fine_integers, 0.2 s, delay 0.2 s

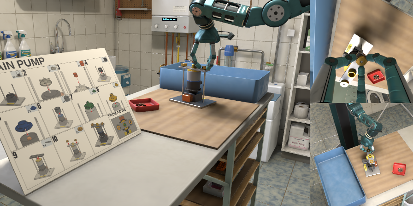R 602 163 176, 0 0 -100, -8 100 0, 31, tips 0 -24 152, 20 12 152, -21 12 152. Base. Camera -91 1160 371, 67 -68 -29, -71 -70 2
60164,16251,17602,-1334,31386,38,3077,0,-2377,15235,2020,1166,15245,-2074,1198,15214,0,0,0

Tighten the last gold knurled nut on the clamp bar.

60119,16259,17563,-12863,28704,64,3356,0,-2501,15238,2162,1233,15245,-2174,1298,15214,-11,-1,-1
